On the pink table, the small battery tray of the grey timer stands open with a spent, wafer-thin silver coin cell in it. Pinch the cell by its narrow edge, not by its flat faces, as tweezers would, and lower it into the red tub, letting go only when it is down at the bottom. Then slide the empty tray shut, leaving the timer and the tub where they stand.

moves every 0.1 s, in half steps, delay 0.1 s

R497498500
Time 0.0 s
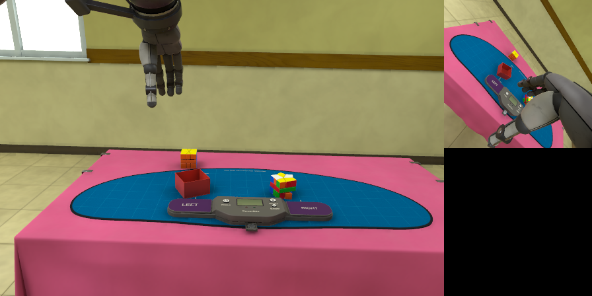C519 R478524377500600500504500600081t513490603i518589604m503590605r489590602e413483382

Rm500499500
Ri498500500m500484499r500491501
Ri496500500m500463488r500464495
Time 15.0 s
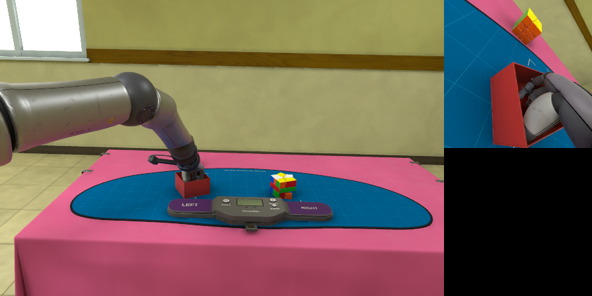C519 R483612471500600499531501595009t514524590i515555591m505537558r491534551e464528387

R497442497m500500501r500500501e512460489
R499432499500502500500e512456487
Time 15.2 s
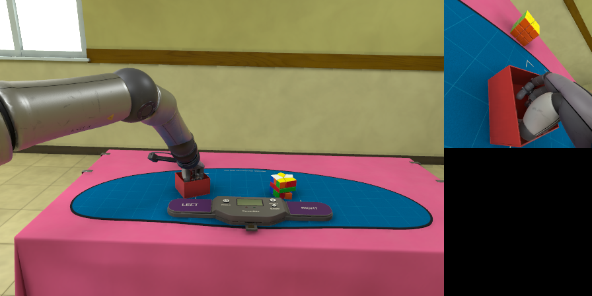C519 R483609471500600500531500595009t514524590i515555591m505537558r491534551e464525387

R499426496500506500500m500500503r500500503e510448484
R502424490503516500500m500500503r500500503
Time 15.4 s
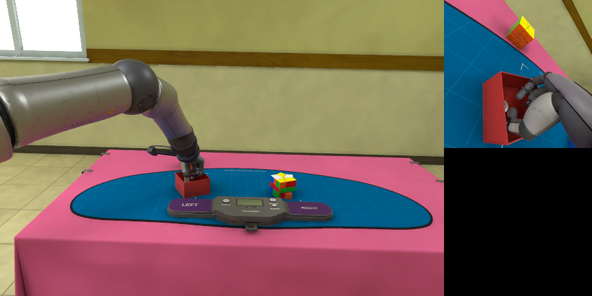C519 R483604471500600500531500595009t514524590i515555591m505537558r491534552e465522386

R508428479504528502500i499501501m500500503
R524442458505540503500
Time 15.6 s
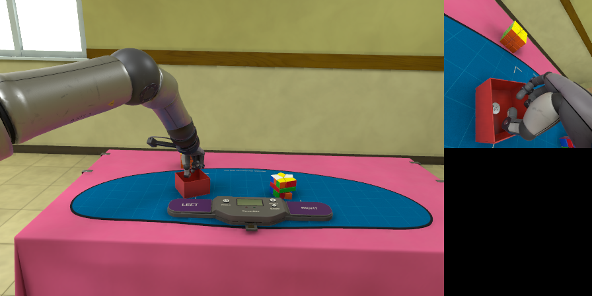C519 R483600471500600500532500595009t514524590i515555591m505537560r491534553e466517385

R541460437507546505500r500500501
R555478417507550505500
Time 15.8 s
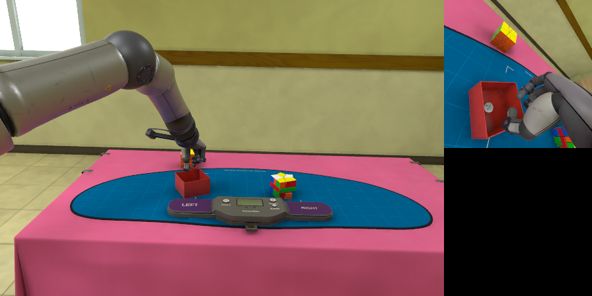C519 R484593469499600502543499590010t514524590i514556592m505537562r491534555e464510384

R562490407508550506500
R566496399508552506500
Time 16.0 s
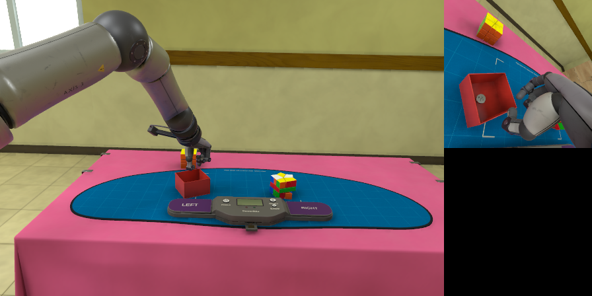C519 R488591463498600504554498584010t514524590i514556592m505537562r491534555e461503383

R567496398507552505500
R567496398507552505500
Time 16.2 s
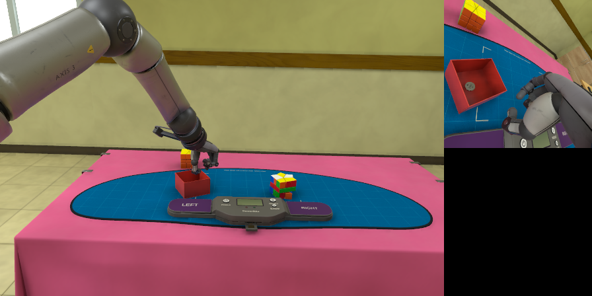C519 R493591455497600507566497575010t514524590i514556592m505537562r491534555e457498383

R568494399507552505500
R568496399508552503500
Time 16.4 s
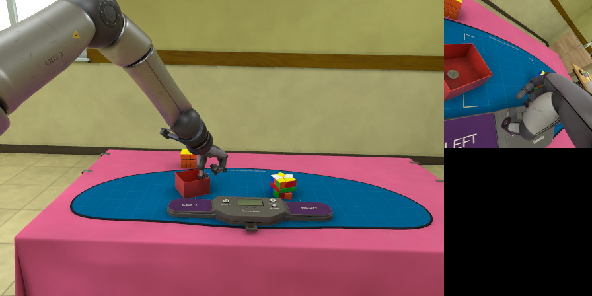C519 R499591447496600509576497565010t514524590i514556592m505537562r491534555e451495385

R568498399508550503500
R564500400507550505500
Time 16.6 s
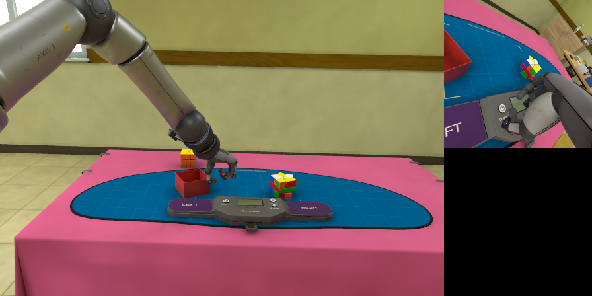C519 R503590441496599511583497556010t514524590i514556592m505537562r491534555e448495386

R561504403507550505500
R556516413505550503500
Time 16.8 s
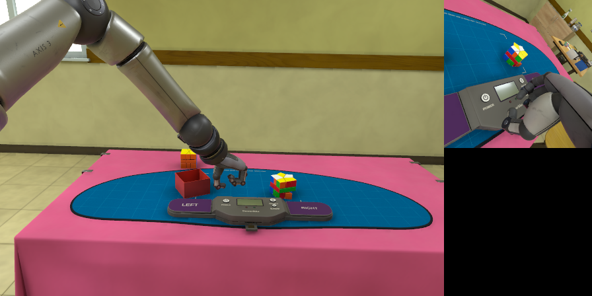C519 R510590431497599515591497540010t514524590i514556592m505537562r491534555e447495387

R549528422505548503500
R539542439505544503500
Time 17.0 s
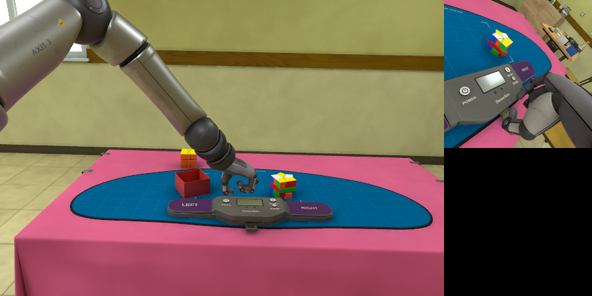C519 R515591423498599517596498527010t514524590i514556592m505537562r491534555e448495386

R530550452505540503500
R521548466504532502500
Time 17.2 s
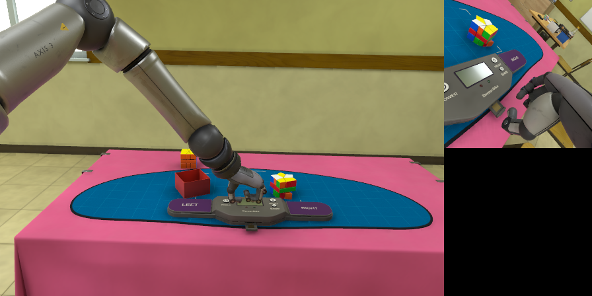C519 R519594418499598519599498514010t514524590i514556592m505537562r491534555e449498388

R513540478504524502500
R505524488
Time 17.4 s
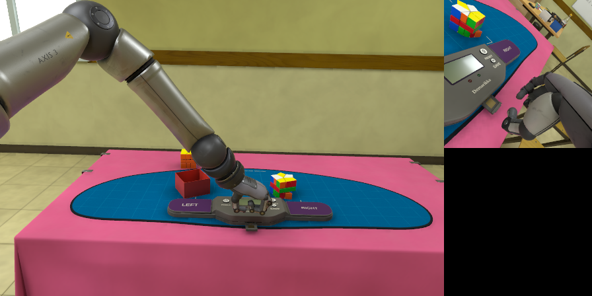C519 R522599415500598520600499503010t514524590i514556592m505537562r491534555e449502389

hold
R499502499500502500500
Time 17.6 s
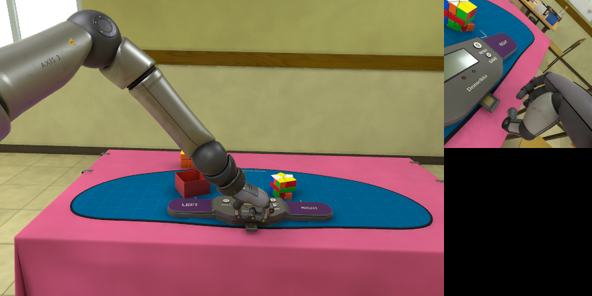C519 R522601414501598521600500499010t514524590i514556592m505537562r491534555e450505390

hold
hold
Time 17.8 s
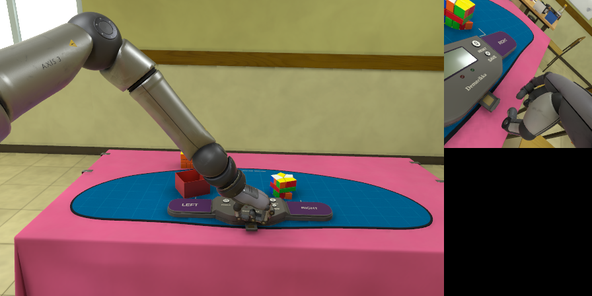C519 R522602413501598521600500498010t514524590i514556592m505537562r491534555e450505390

hold
hold
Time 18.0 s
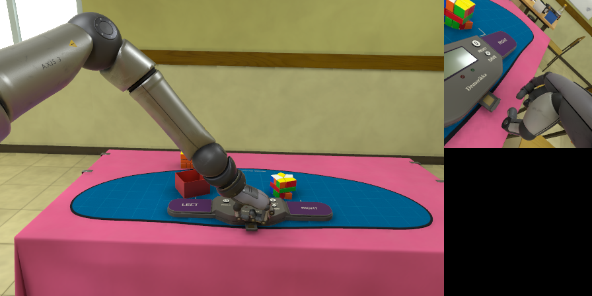C519 R522602414501598521600500497010t514524590i514556592m505537562r491534555e450505390

R499510499t500504501i501495500
R499522499
R499540499t500504500i501495500
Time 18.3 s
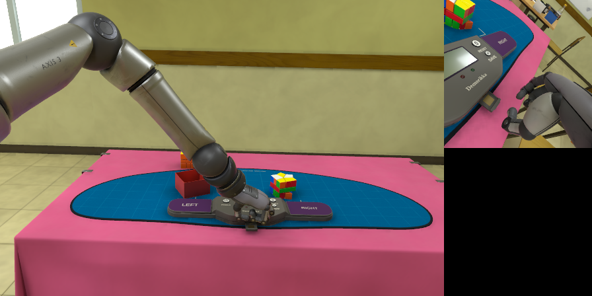C519 R522602414501598521600500497009t514524590i514555592m505537562r491534555e450505391

R499550499500498500500i500497500
R500544506
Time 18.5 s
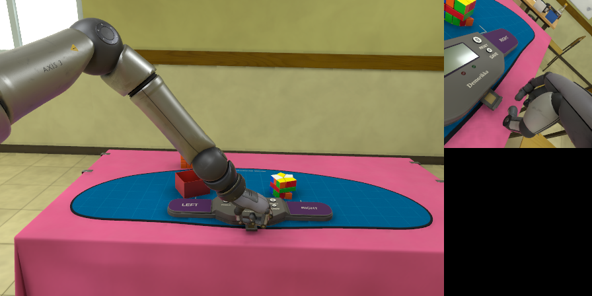C519 R522605414501598521600500497004t515527591i515551592m505537562r491534555e450508392

R500532516t500501500
R500516524500500500500t500499500i500497499
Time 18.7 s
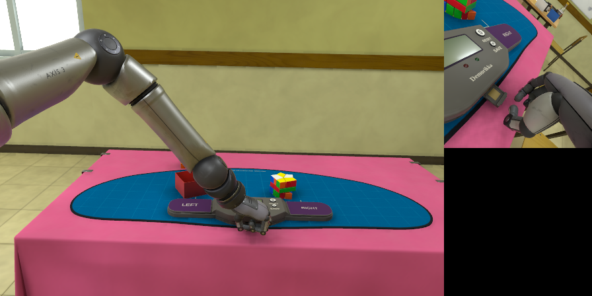C519 R523609414501598521600500498003t515528590i515550592m505537562r491534555e450512393

R500506527t500502498i501495497m500500499r500500499
R500500527t500501500i500500499m500500501r500500501
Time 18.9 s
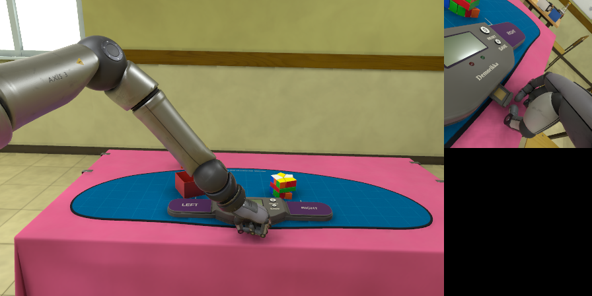C519 R523612416500598521600500498002t515529590i515550592m505537562r491534555e450514393

R498498528i500502501m500500501r500500501
R498498525
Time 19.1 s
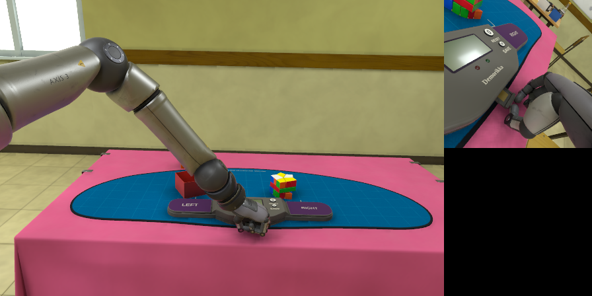C519 R523612418500598521600500498000t515529590i516547590m505537561r491534555e451515393

R499498523
R499498517
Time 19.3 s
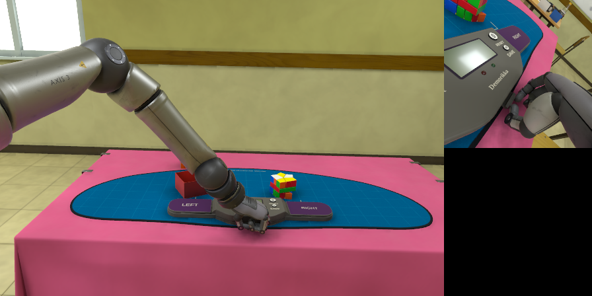C519 R523612420500598521600500498001t515530590i515549592m505537562r491534556e451515393

R499498514r500500499
hold
